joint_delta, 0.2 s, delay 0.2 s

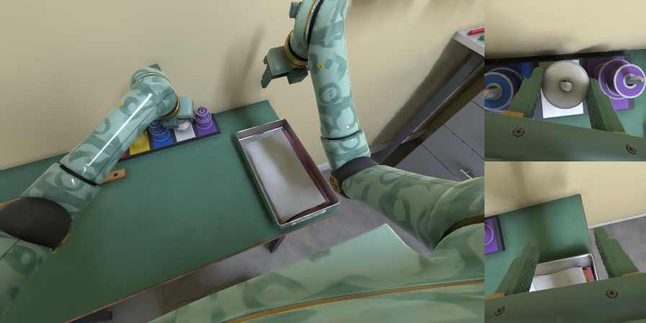R joints 41 13 -4 112 134 147 129, 562 -276 170, 50 -1 -86, -1 -100 0, 65. L joints 62 3 -57 71 54 -91 63, 627 -7 61, 48 -14 -86, -28 -96 0, 48. Torso joints 302. Base. Head -20 57. Camera 145 -24 524, 51 -19 -84, -35 -94 0

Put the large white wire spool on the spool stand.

R500500500499500499500500 L493499495488486523491490 B500500500 E500500
